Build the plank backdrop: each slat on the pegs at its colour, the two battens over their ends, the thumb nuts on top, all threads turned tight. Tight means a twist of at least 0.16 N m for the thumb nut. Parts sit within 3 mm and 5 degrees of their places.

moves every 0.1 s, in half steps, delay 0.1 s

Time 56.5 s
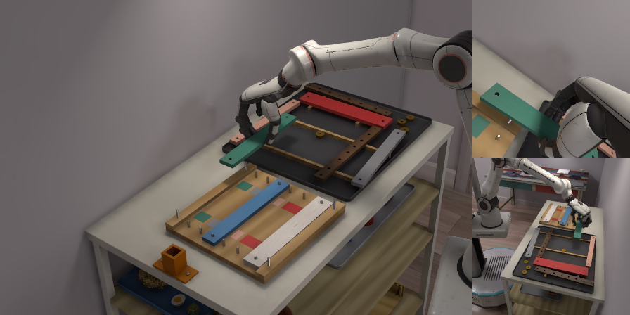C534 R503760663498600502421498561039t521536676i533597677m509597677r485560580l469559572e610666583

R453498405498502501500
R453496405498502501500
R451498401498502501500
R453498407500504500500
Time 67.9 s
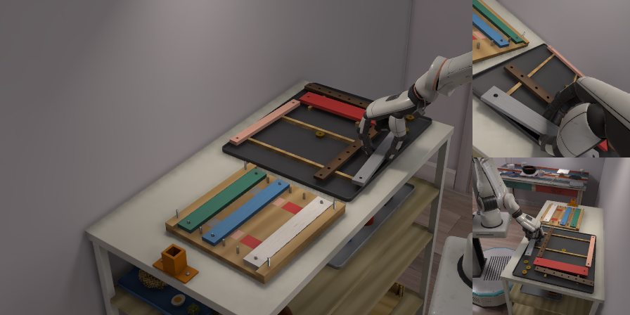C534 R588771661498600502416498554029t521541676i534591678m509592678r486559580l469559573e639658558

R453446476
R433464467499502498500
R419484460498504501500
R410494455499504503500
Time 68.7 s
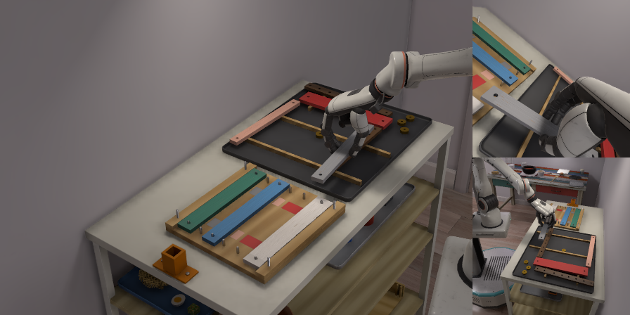C534 R558760647499600502418498557029t521541676i534591678m509592678r486560580l469560572e644658551

R408500453501504502500
R408498455
R408500453499502503500
R408500455499504503500
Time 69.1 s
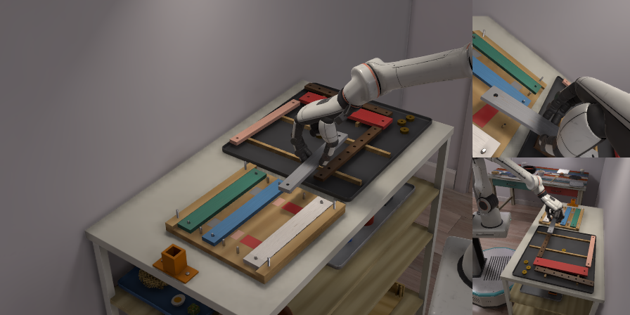C534 R537760636500600502419498559029t521541676i534591678m509592678r486560580l469560572e641658557

R408500453499504503500
R408498453499504503500
R408498455499504503500
R408498455499504503500
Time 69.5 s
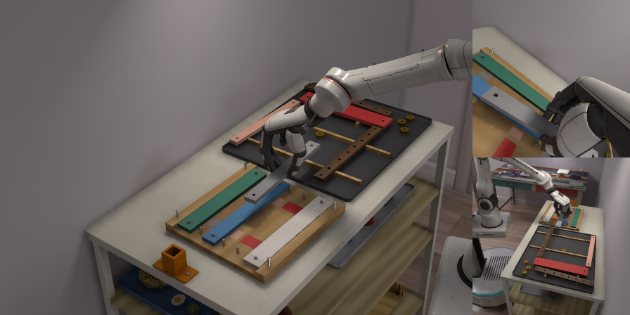C534 R517760626499600502421499561029t521541676i534591678m509592678r486560580l469560572e631658563

R418500458
R429500464501504502500
R443502471
R454504478
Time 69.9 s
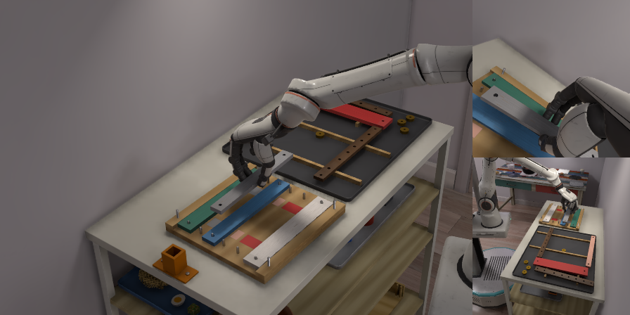C534 R498760617500600502423499563029t521541676i534591678m509592678r486560580l469560572e619660566

R465510484
R473516487
R483522490
R494526496
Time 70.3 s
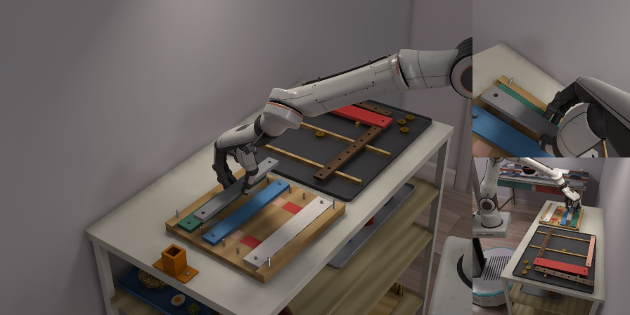C534 R489763612500600502423499564029t521541676i534591678m509592678r486560580l469560572e612662567

R500520500
R503510501
hold
hold
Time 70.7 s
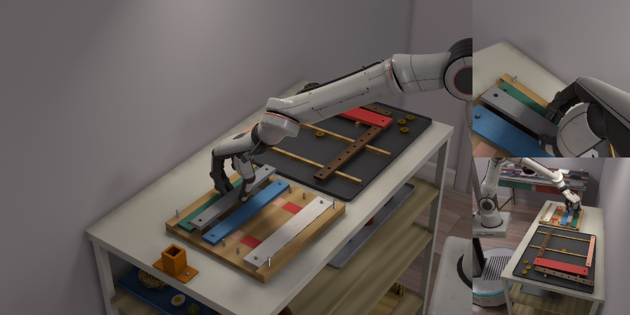C534 R488767612499600502423498564029t521541676i534591678m509592678r486560580l469560572e609663567

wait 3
R504498500
hold
Rt503516496r499501499
hold
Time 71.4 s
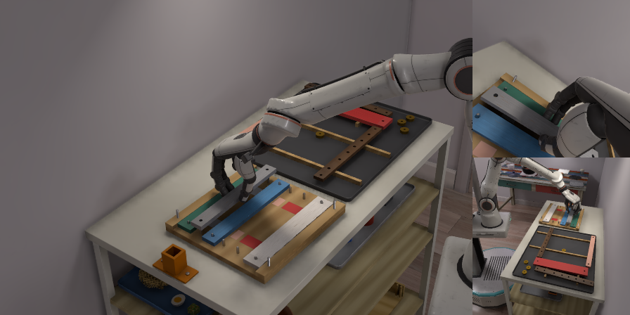C534 R488767612499600502423498564029t521541676i534591678m509592678r486560580l469560572e610663567

hold
R504502498499502503500
R503508497499504503500
R501510497
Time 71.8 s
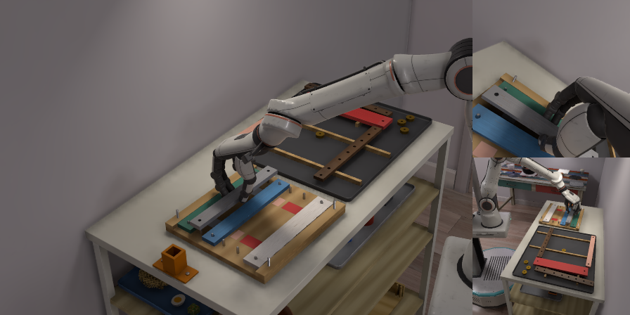C534 R488768612498600501424498565029t522541676i534591678m509591678r485561579l469560572e610663567

R500508500
R503508501
R503508501
R502508499
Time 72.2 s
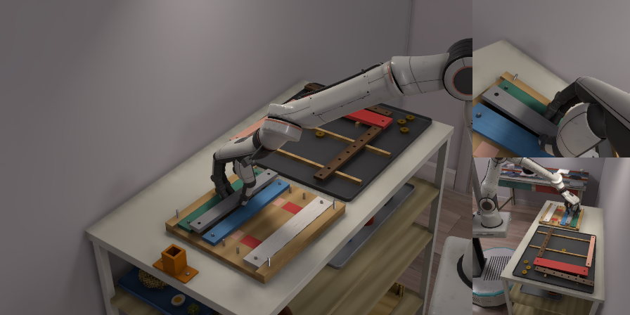C534 R488770612498600501424497565029t522541676i534591678m509591678r485561579l469560572e609663567

hold
hold
R504498500
R504488500
R502488499
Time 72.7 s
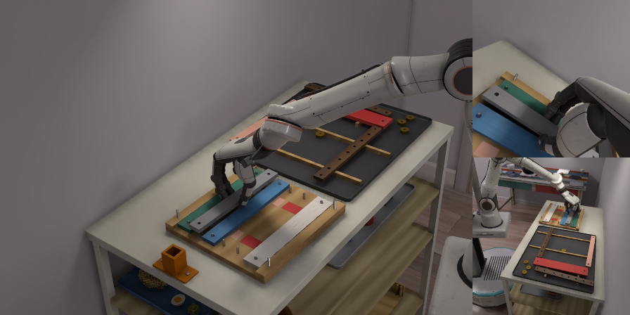C534 R488770611498600501424497565029t522541676i534591678m509591678r485561579l469560572e609663567

hold
hold
hold
R503498501500498500500
R502498504502494499500
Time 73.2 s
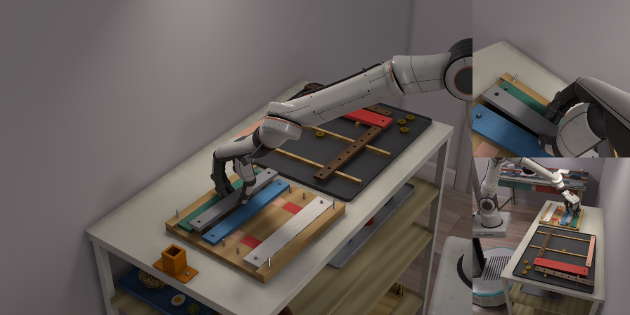C534 R488769611498600501424498565029t522541676i534591678m509591678r485561579l469560572e609663567

R502502504
R503508501t501516496i499491498
R504510498
R502508499
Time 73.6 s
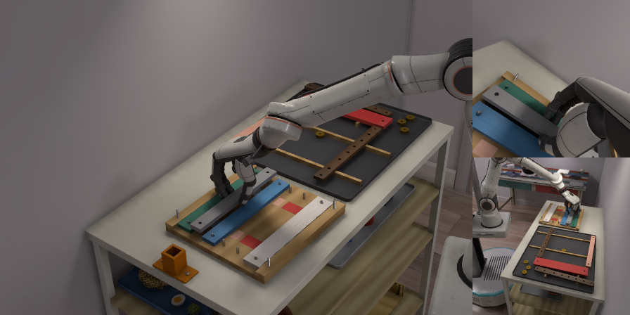C534 R488770612498600502422498563029t522541676i534591678m509591678r485561579l469560572e609663567

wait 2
R503502501t500512497i499493498m500495498
Rt500504499i500498499m500498499
Rt500499500i500501500m500501500
R503502501500500500500t500499500i500501500m500501500
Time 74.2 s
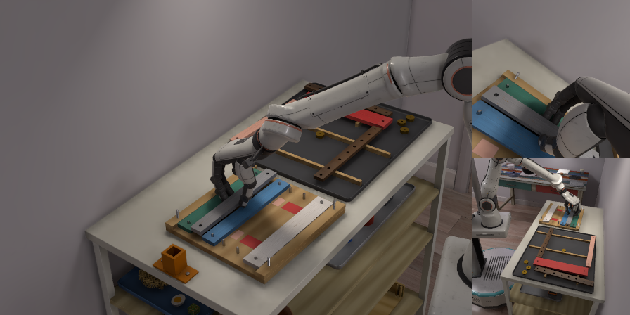C534 R488771612498600502422498563030t522541676i534592679m509592678r485561579l469560572e608663567

Rt500498500i500501500m500502500
Rt500497500i500502500m500502500
Rt500493500i500507500m500505500r500499502l500499502
Rt499492501r501496504l500500504
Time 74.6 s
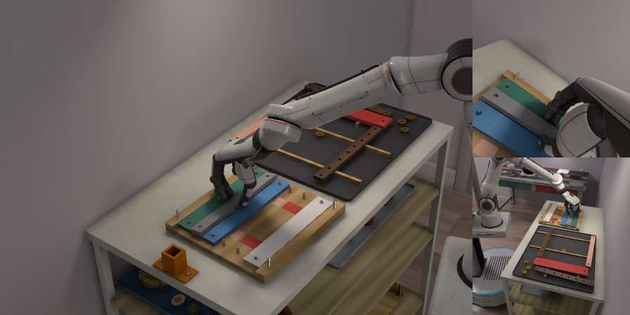C534 R488771612498600502422498563034t522540676i534594679m509595678r485561579l469560572e608663568

R504500498t499492501i499503500r500498508l500498505
Rt499493501r500499506l501497508
Rt499495500i500499499r500500504
Rt499496500r500500503l501500502
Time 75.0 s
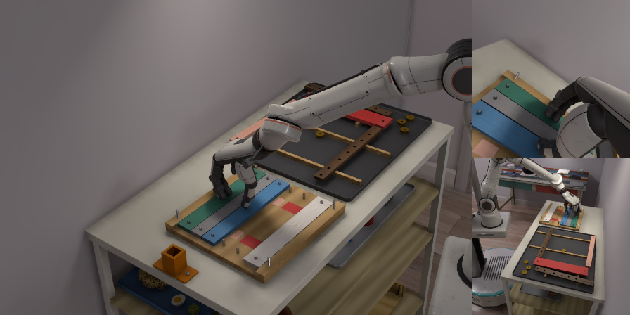C534 R488771612498600502422498563044t522533677i534599679m509599678r486558587l469557580e608663567

Rr500500503l501500502
Rr500500503
Rt499498501r500500503
R503498501t499500501i500498501m500497500r500500503l501499502
R503480501t500504500i500497500
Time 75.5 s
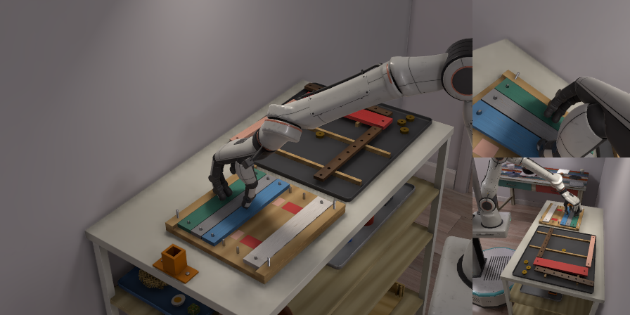C534 R488771612498600502422498563045t521532676i534599678m509599678r486557592l470556583e608663567

R503460503i499499499m500498499
R508446520t501509498i499496499m499496498r500500498l500500498
R516452545t501512497i499495499m499494498r500500496l501500496
R521466572497500497500t499500500i500502500m500500501r500500501l500500501
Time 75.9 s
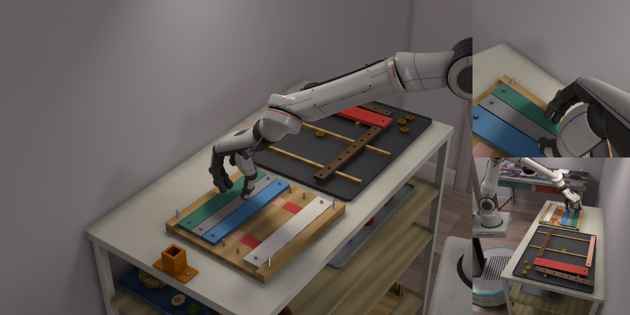C534 R488764614498600502422497563037t522537676i533596677m509595677r486557593l470555584e611662567

R525482589496500495500t500502500i500501500m500500501r499500500l500501500
R527494597496502495500t499494502i501502501m500504501r500500503l500500502
R528496601497502497500
R527498599497502497500
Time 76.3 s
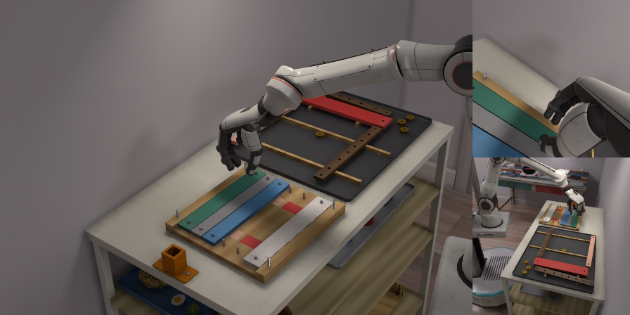C534 R493759632501600499423501564032t522541676i533595677m509594678r486557592l470556584e611663572

R528498601498502496500
R529498598498502496500
R529498598498502496500
R527498599498500496500
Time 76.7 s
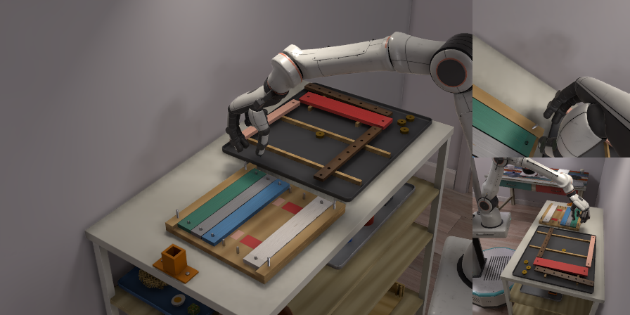C534 R499759654504600496424506564037t521537677i534595678m509596678r486557594l470555585e607666581

R527498599498500496500
R527498597499502498500
R527498599499502498500
R527498597498502496500
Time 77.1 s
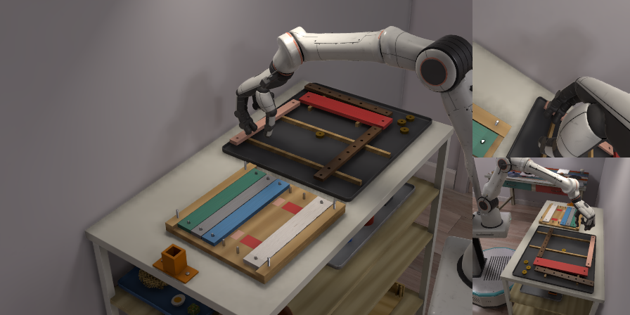C534 R505759676507600494424509564037t521537677i534595678m509596678r486557594l470555585e603672592

R527498597498502496500
R526500591498502496500
R524504585498502496500
R519510572
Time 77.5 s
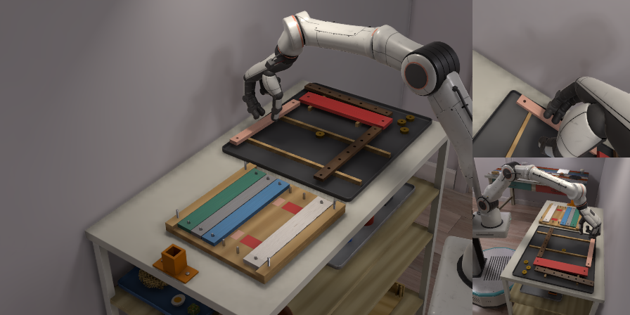C534 R511760698510599491425514565037t521537677i534595678m509596678r486557594l470555585e599683606

R516518556
R510524530
R504528509
R499516498
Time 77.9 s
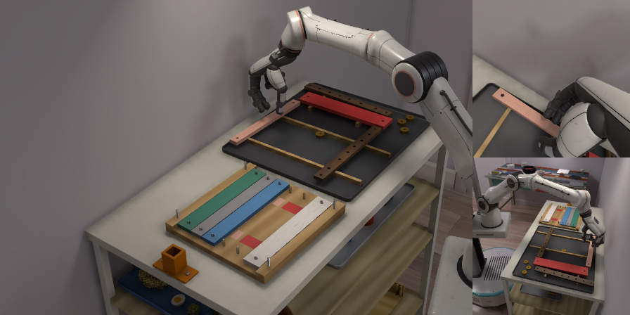C534 R515764711511599490426515565037t521537677i534595678m509596678r486557594l470555585e597692615

R500504496500500500500
R501496497
hold
R499498498
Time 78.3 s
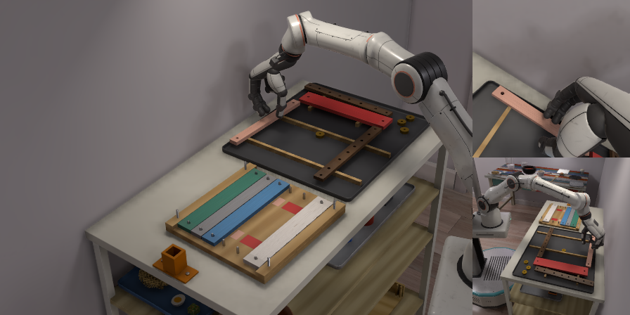C534 R514766711511599490426515565037t521537677i534595678m509596678r486557594l470555585e597692615

R496504502506500504500
R493510505510500509500
R490514506512500514500
R489516509515500515500
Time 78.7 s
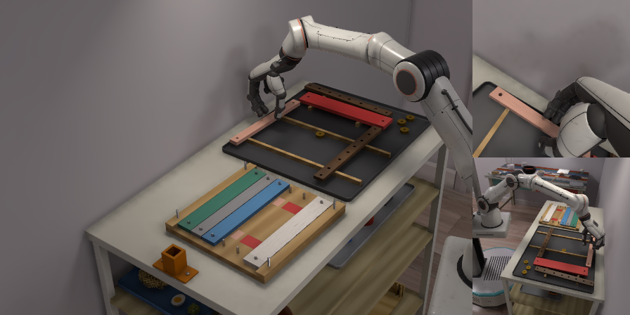C534 R513768712507600495425509566037t521537677i534595678m509596678r486557594l470555585e598691614

R492516507512502513500
R495516504508502510500
R498520501
R499520498
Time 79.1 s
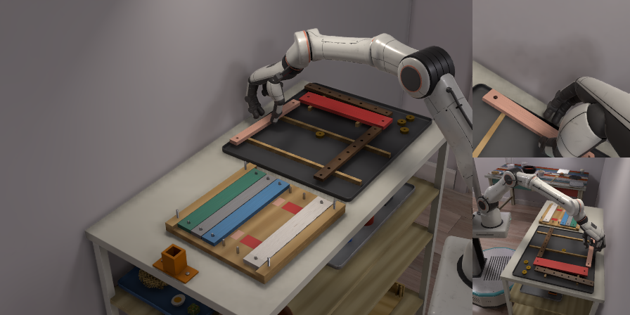C534 R511773714499600502425498567037t521537677i534595678m509596678r486557594l470555585e600687612

R501510497
hold
hold
hold
hold
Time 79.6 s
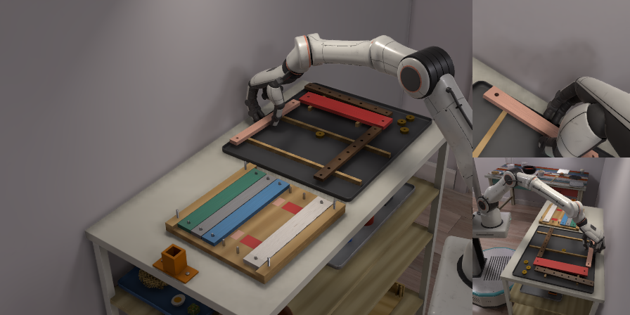C534 R511775714498600502425497567037t521537677i534595678m509596678r486557594l470555585e600688612

hold
R499498498
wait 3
Rt500506500i500494500m500495500
Ri500489500m500489500
Rt500506500i500495500m500494500
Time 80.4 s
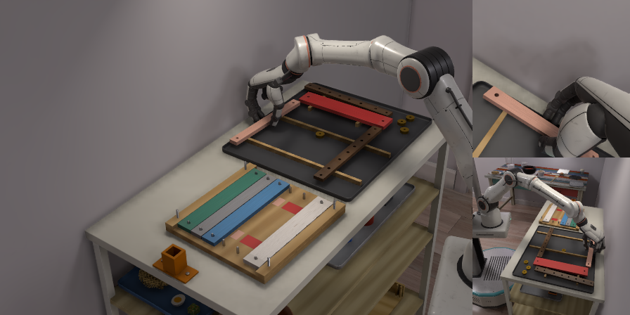C534 R510775714498600502425497567031t521540677i534592678m509593678r486557594l470555585e599688612

Rt500501500i500495500m500495500
Rt501505498i499498499m500499499r500500499
Rt501510497i499495498m500497498r500500496l500501497
Rt502516496i499494498m500495497l501500496
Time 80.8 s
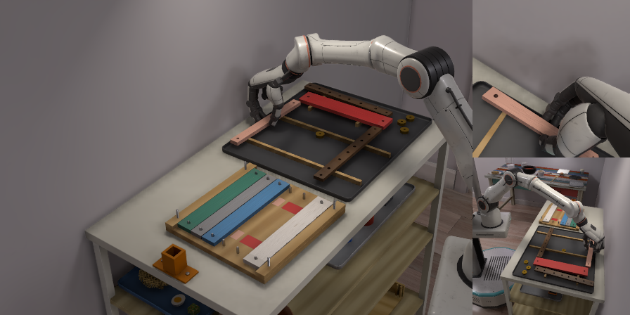C534 R510775714498600502425497567025t521542677i534587678m509588678r486557593l470555584e599688612

R501496497i499493498m500494497r500500496l501501496
Rm500494498r500500496l501501496
Ri498492498r500500496
Rt501514496r500501496l500501497
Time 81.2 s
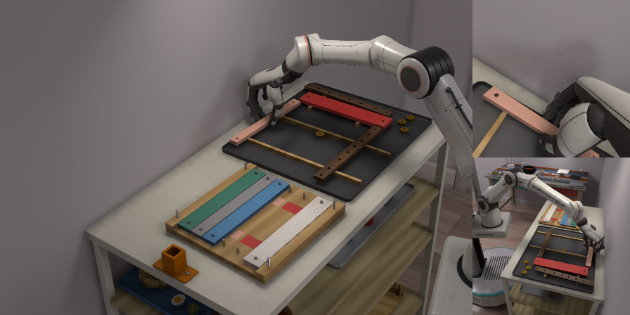C534 R510775714498600502425497567023t521543676i534588678m509588677r486557588l470557579e599688612

Rr500501496l500501497
hold
Rr499501496l500501497
R501486497
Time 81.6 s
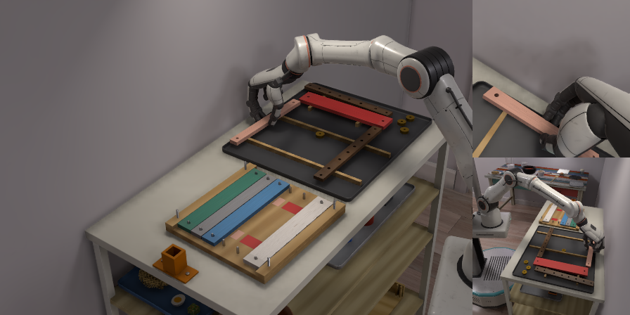C534 R510775714498600502425497567023t521544676i533588678m509588678r486558583l470558575e599688612

R501466497
R502444488r500502498l500501498
R501434470
R497442445
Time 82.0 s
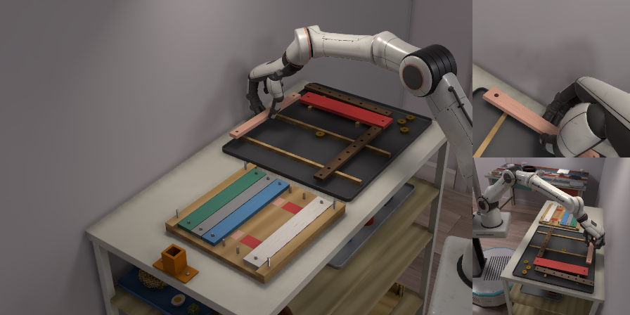C534 R510767712498600502425497567023t521544676i533588678m509588678r486559580l469559572e600686611

R495464420
R494484405499498498500
R493492397
R493496393
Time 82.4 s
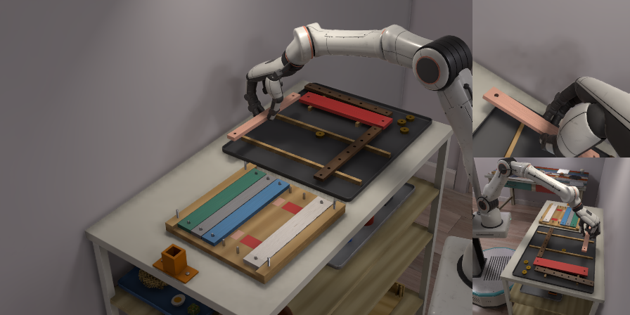C534 R509760692498600503425497566023t521544676i533588678m509588678r486560579l469560572e606673596

R495498392
R494500395
R494500395497498499500
R494498395
